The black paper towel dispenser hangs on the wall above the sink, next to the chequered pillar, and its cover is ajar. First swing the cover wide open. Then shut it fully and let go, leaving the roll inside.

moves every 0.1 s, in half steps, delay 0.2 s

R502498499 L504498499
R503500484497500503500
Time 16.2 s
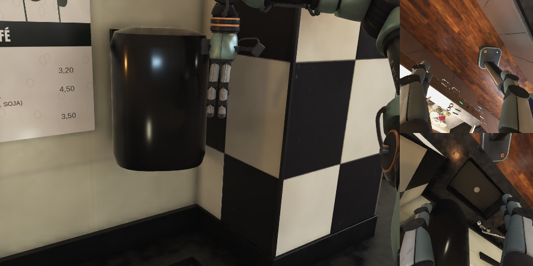C517 R511545456500600500483500402126t500425646i512574647m488574647e589494442 L487541211500600500517500599126t500575645i512426647m488426647e556516189

R504500461490500507500
R507500431481498512500
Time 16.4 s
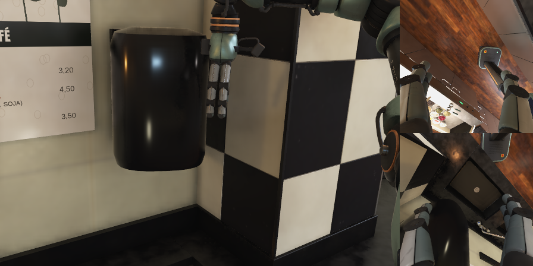C517 R511545455499600499483499402126t500425646i512574647m488574647e590494442 L487540211500600500517500599126t500575645i512426647m488426647e556516189

R510502406473498515500
R511504389467498515500
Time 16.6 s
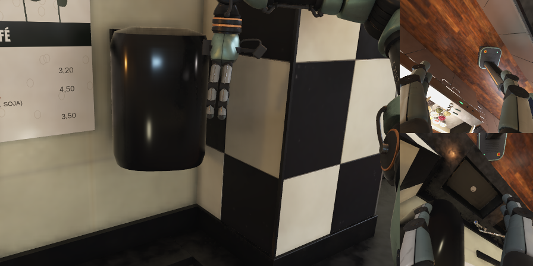C517 R511546447495600492483492402126t500425646i512574647m488574647e593496443 L487541211500600500517500599126t500575645i512426647m488426647e556516189

R511506377463494516500 L503500501
R508510375457490516500
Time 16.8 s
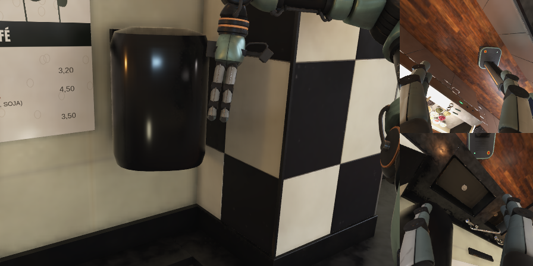C517 R512546435489598481485479403126t500425646i512574647m488574647e597500445 L488540211500600500517500599126t500575645i512426647m488426647e556516189

R502514375452488513500
R495516388449486512500
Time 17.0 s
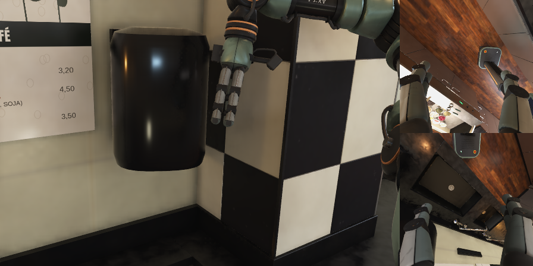C517 R512547421484593466490464407126t500425646i512574647m488574647e600506449 L488541211500600500517500599126t500575645i512426647m488426647e556516189

R491516408453486511500
R489514426457486510500
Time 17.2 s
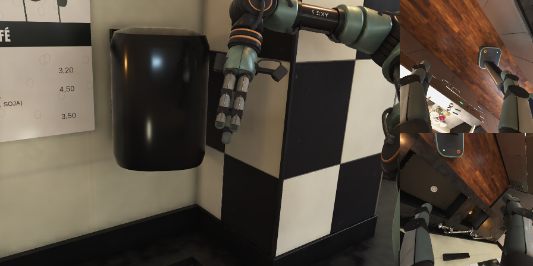C517 R512549408482584449497448415126t500425646i512574647m488574647e599515453 L488541211500600500517500599126t500575645i512426647m488426647e556516189

R489510440461488508500
R489510447462488506500
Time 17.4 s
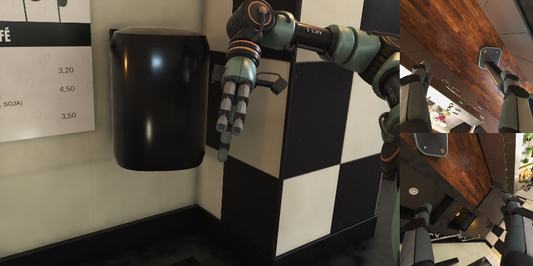C517 R510550399482574436503435424126t500425646i512574647m488574647e595525457 L487541211500600500517500599126t500575645i512426647m488426647e556516189

R487510454462490506500e471576514
R488510462465492507500e468584512
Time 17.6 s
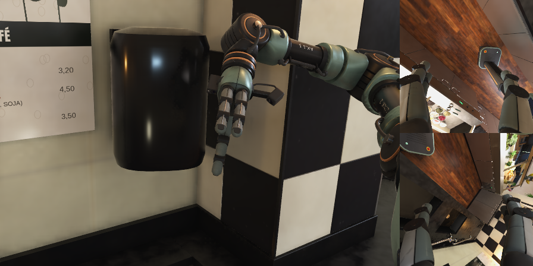C517 R509551393484564424508425435126t500425646i512574647m488574647e592532459 L487541211500600500517500599126t500575645i512426647m488426647e556516189

R489508466465492507500e479566507
R488510470464494505500e494530500
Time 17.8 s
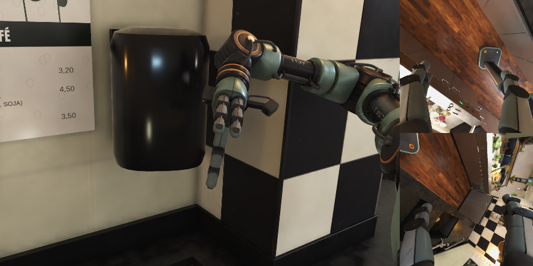C517 R507552388485552416512417446126t500425646i512574647m488574647e589542461 L487541211500600500517500599126t500575645i512426647m488426647e556516189

R490512476463496503500e496538499
R491512480461498504500e492554496 L504498499
